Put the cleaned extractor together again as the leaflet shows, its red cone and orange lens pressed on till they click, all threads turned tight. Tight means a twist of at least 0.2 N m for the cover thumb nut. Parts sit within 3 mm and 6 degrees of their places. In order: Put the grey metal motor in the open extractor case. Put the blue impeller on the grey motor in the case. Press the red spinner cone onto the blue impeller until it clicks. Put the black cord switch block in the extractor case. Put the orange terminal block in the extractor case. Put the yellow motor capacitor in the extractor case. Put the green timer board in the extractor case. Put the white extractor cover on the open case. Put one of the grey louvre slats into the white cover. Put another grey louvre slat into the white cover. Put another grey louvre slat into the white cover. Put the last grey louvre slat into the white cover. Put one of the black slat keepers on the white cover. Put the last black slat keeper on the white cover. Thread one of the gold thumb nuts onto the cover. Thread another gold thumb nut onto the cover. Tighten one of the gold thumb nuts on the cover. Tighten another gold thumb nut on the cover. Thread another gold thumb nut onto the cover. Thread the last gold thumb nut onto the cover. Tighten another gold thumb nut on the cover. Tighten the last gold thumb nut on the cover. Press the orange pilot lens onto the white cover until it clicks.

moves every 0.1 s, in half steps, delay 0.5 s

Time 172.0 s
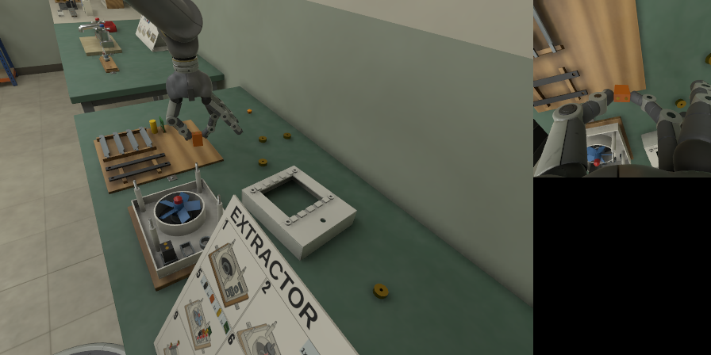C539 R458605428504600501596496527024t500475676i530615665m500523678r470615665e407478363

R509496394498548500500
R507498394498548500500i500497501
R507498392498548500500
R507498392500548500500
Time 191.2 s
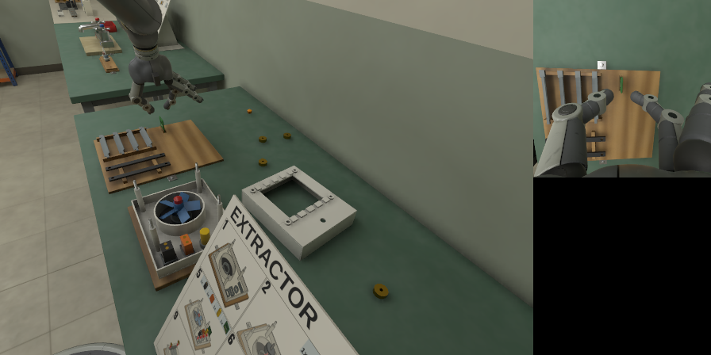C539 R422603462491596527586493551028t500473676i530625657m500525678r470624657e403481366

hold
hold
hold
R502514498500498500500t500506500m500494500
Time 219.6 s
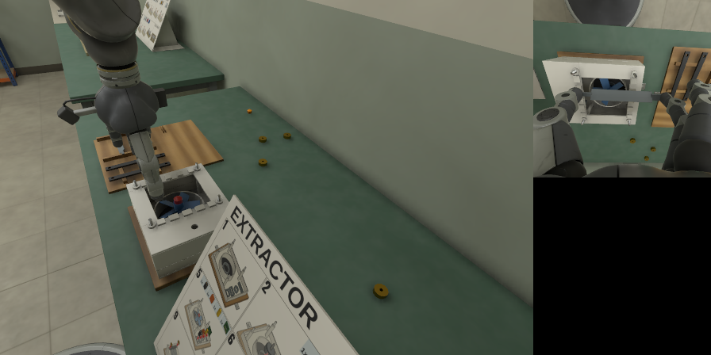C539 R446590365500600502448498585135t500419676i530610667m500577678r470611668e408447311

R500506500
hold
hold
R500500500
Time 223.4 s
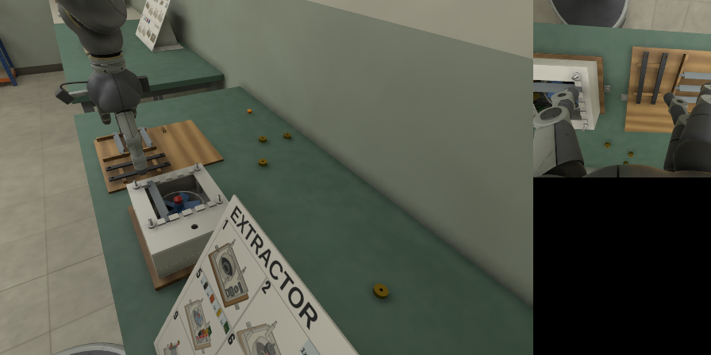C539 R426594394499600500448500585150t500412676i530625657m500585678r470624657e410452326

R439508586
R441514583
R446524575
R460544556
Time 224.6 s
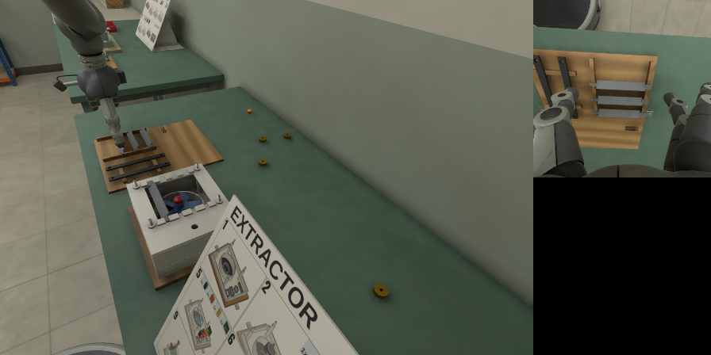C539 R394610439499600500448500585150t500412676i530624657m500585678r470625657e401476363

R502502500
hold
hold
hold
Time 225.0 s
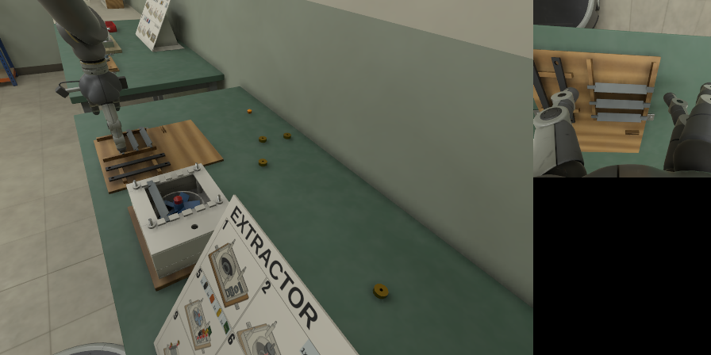C539 R395613439499600501447499585150t500412676i530624657m500585678r470625657e401478364

R500512498500502500500
R500528498
R500536498
R502530500
R500516500
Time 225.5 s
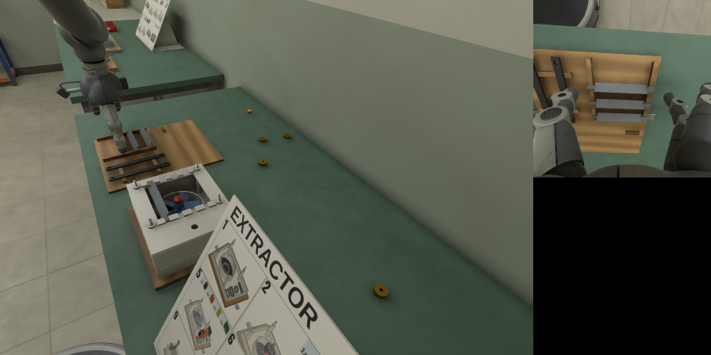C539 R395613439499600501447499585150t500412676i530624657m500585678r470625657e401478364

R498506500
R498500500
hold
Rt500504500m500496500
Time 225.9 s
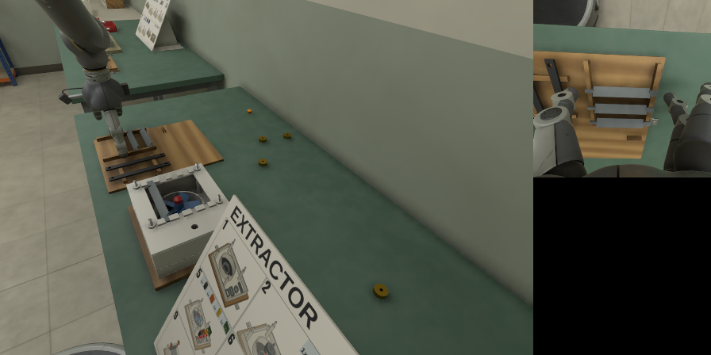C539 R395617438499600501448499586150t500412676i530624657m500585678r470625657e401481366

Rt500505500
Rm500496500
Rt500503500m500496500
Rt500503500m500496500
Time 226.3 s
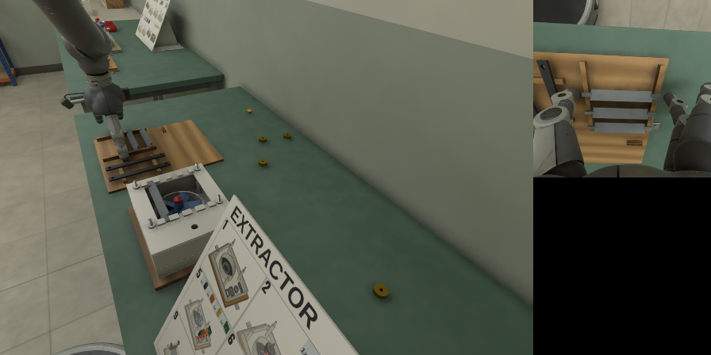C539 R395620439499600501448499586150t500412676i530624657m500585678r470625657e402482367

Rm500496500
Rt500503500m500496500
Rt500500501m500498500r500499501
R500496500t500501501i500496503m500496501r500495504
R500480500t500503501i500494505m500495501r500494505
R500458498i500493506r500494505
R503430494i500492506r500493506
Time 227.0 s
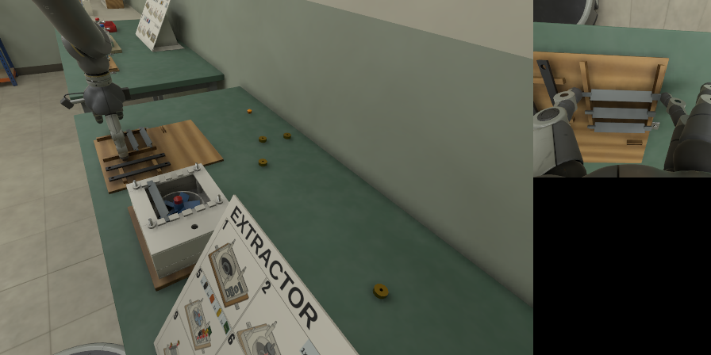C539 R395620439499600501448499586136t500419676i530624657m500578678r470625657e402482367

R509412489r500493505
R530418465r500496503
R548438441i500496502r500499500
R562466424r500498501
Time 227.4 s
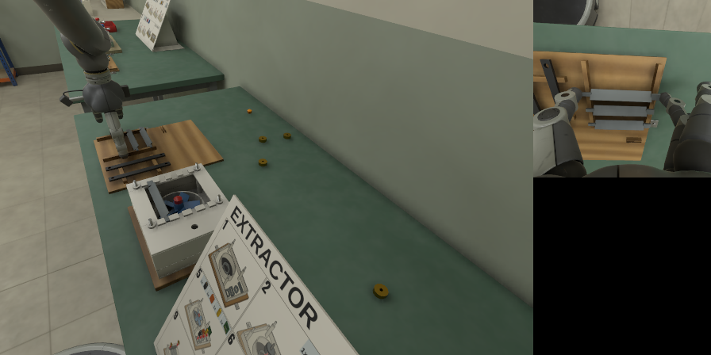C539 R395617439499600501448499586135t500418677i530620661m500576678r470620661e401481366

R569486416
R571494413
R569494412
R569492412
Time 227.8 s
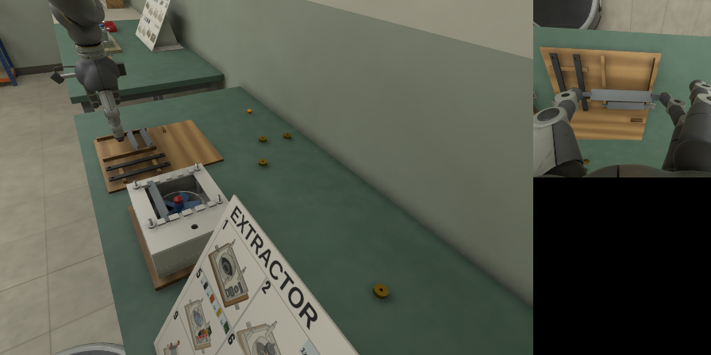C539 R399600433500600502448498586135t500419676i530613666m500577678r470613666e402470357

R569492414
R571494415
R569494412
R569494412
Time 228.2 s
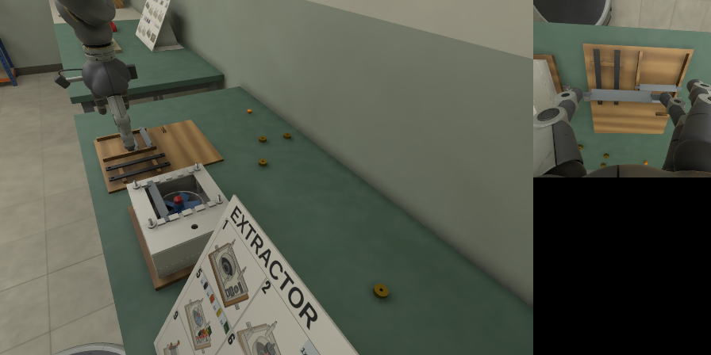C539 R412597417499600502448498586135t500419676i530610667m500577678r470612667e407461343

R571492413
R571492413
R569494414
R567498416
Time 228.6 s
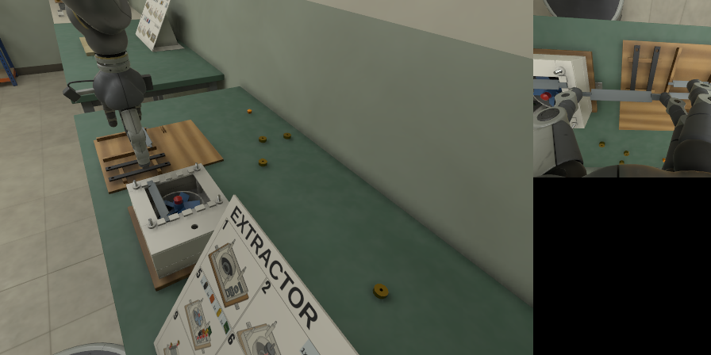C539 R427595398499600502448498585135t500419676i530610667m500577678r470612667e411455331

R562504424
R541520452
R516534478
R502530496
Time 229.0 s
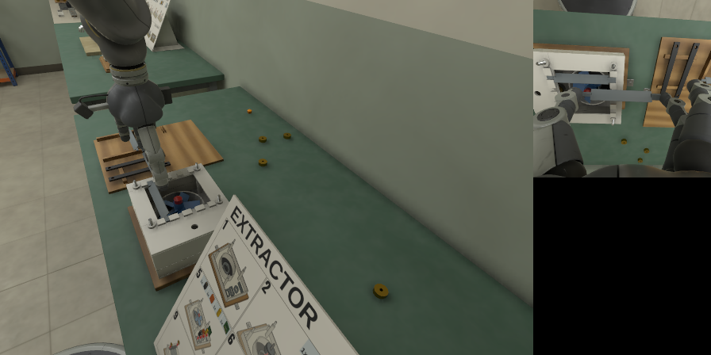C539 R445593376499600502448498585135t500419676i530610667m500577678r470612667e414451319

R500516500
R502506500
R500504500
hold
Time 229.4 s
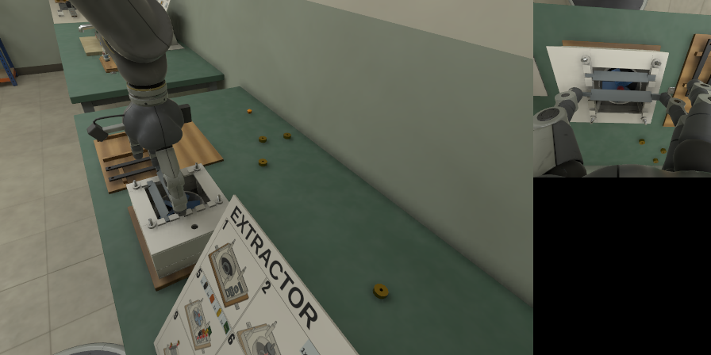C539 R455595363499600502448498585135t500419676i530610667m500577678r470612667e417450313

hold
hold
hold
hold
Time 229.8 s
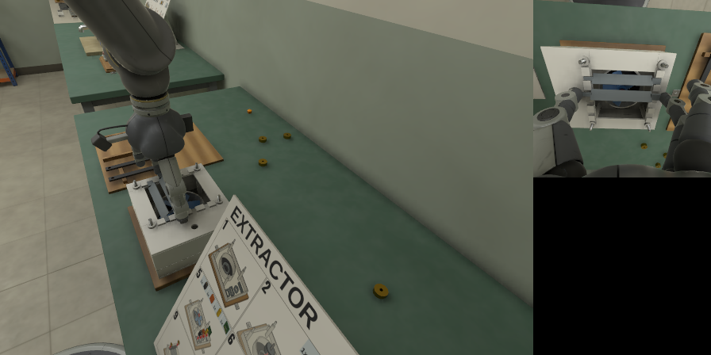C539 R456600363499600501448499586135t500419676i530610667m500577678r470612667e420452315

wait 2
R502502502
R502504502500498500500
R502504502
hold
R500504500
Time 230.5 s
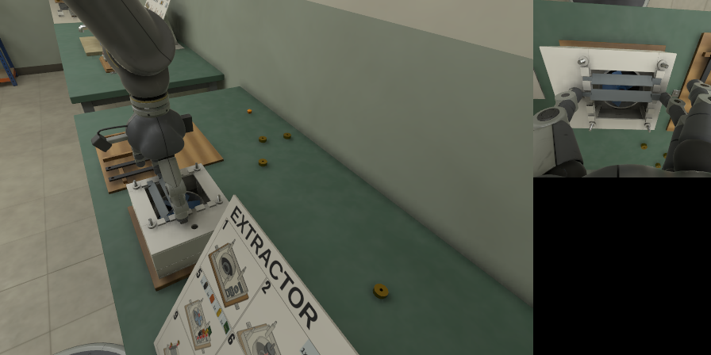C539 R456600363499600501448499586135t500419676i530610667m500577678r470612667e420452315

R500506500
hold
hold
R500500500502500500500t500502500m500496501r500499501
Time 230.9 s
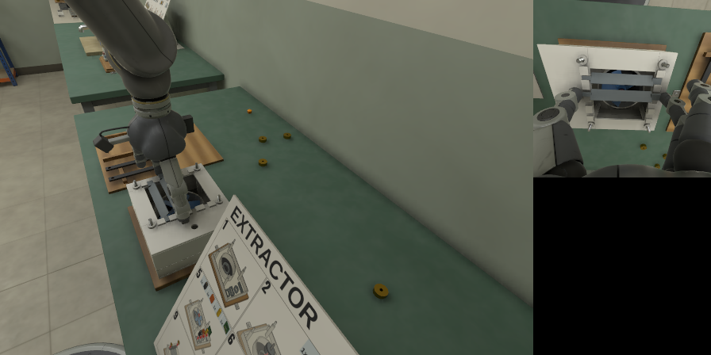C539 R456601363499600501447499585135t500419676i530610667m500577678r470612667e420452316

R500500498t500501500m500499500r500499500
R500498498t500499500m500501500r500500499
R500494500t500498500m500502500r500501499
R500474502t500496500m500503500
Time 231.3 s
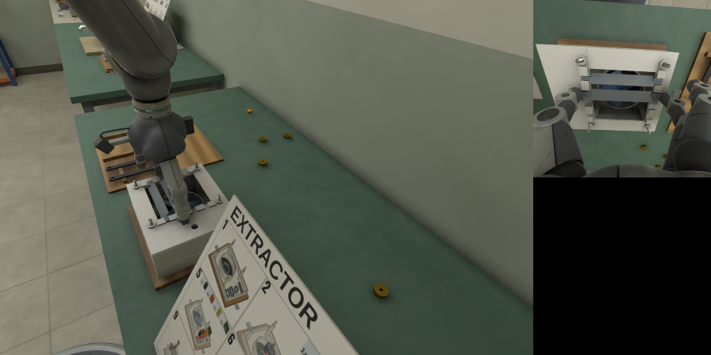C539 R456601363500600501448499585135t500419676i530610667m500577678r470612667e421452316

R495454510t500495500m500504500r500501500
R474458536i500507496m500506500r500506496
R455474566i500509494m500505500r500509494
R447494583i500510493r500510493
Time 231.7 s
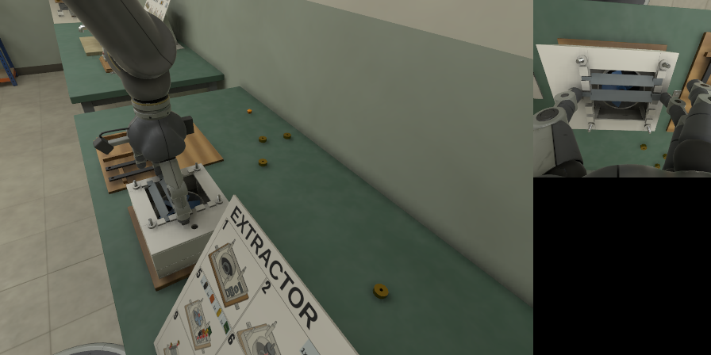C539 R456601363499600501448499585137t500418676i530610667m500578678r470610667e421452316

R445506587i500508494r500507494
R443510585i500506495e495516554
R443510587r500503497
R441512587
